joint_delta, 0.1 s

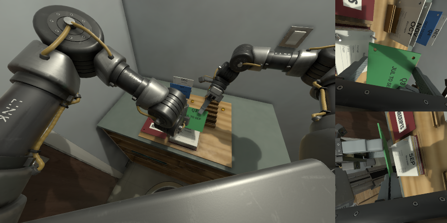R joints 100 50 -107 103 -61 49 99, 429 -233 191, -43 60 -67, 61 -35 -71, 2. L joints 110 -16 -113 117 -57 -41 -83, 431 -150 167, 54 -47 -70, 61 -35 71, 104. Torso joints 801. Base. Camera 125 -14 611, 62 -11 -78, -18 -98 0

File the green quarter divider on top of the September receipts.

R500500501500500501500518 L500500500500500500500490 B500500500
